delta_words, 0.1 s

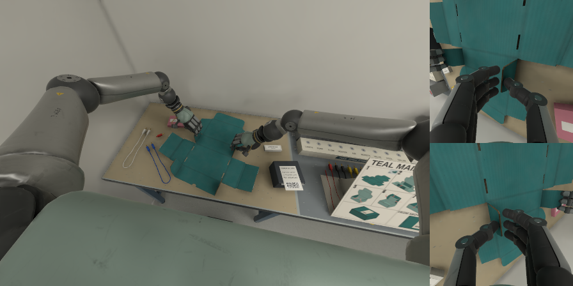R 112 621 392, -47 85 22, -77 -52 37, 7, tips 0 -14 145, 23 11 147, 0 11 147, -23 11 147. L -104 619 494, 49 84 -22, -76 54 37, 7, tips 0 13 145, 23 -11 147, 0 -11 147, -23 -11 147. Base. Head 11 56. Camera 701, 0 83 56, 100 0 0

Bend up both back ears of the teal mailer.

R left 24 down 2 away 11 tipnear 1 tipright 1 close 2t500501500i500499500m500499500 L right 24 down 2 near 11 tipleft 1 close 1t500499500i500500500m500500500r500500500 B500500500
